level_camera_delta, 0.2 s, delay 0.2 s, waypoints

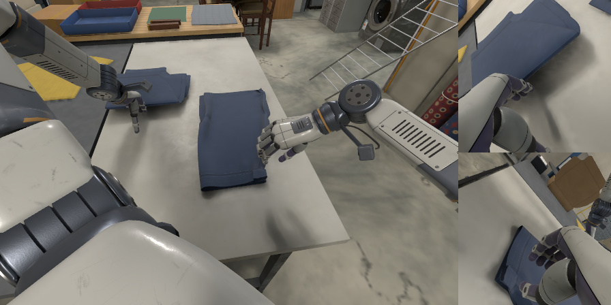R 116 413 344, -24 96 15, -96 -21 -18, 32, tips 15 23 124, 21 70 126, 4 71 125, -12 71 122, -28 73 109. L -318 481 582, 1 100 -5, 9 -5 -99, 96, tips 15 12 123, 21 -106 124, 4 -108 125, -12 -107 122, -28 -103 103. Base. Head 41 49. Camera 520, 0 75 66, 100 0 0

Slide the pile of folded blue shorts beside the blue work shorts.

R500500500500500501501t500500500i500500500m500501500r500500500l500500500 L500496499500500500500t500500500i500500500m501502501r499500500l500499500 B501500500 E499500
